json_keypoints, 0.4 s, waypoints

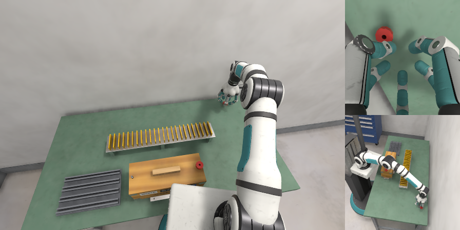R 758 -74 78, -1 0 -100, -64 77 1, 42, tips 0 -29 146, 27 -9 146, 17 24 147, -17 24 146, -27 -9 146. Base. Camera 18 195 826, 61 7 -79, 12 -99 0
{"arm": {"points": [759.3, -74.8, 198.3, 778.3, -97.9, 78.0, 738.5, -50.5, 78.6], "thumb": [0.0, -28.7, 146.1], "index": [27.4, -9.3, 146.1], "middle": [17.0, 23.5, 146.7], "ring": [-17.1, 23.7, 146.2], "little": [-27.2, -9.1, 146.3]}, "base": [0.0, 0.0, 0.000]}

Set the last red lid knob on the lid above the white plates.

{"arm": {"points": [792.4, -92.4, 187.4, 819.1, -107.4, 67.4, 765.9, -77.0, 67.4], "thumb": [0.0, -28.8, 146.1], "index": [27.5, -9.2, 146.1], "middle": [18.1, 22.5, 145.9], "ring": [-17.2, 23.7, 146.2], "little": [-27.3, -9.2, 146.3]}, "base": [0.3, 0.0, 0.000]}
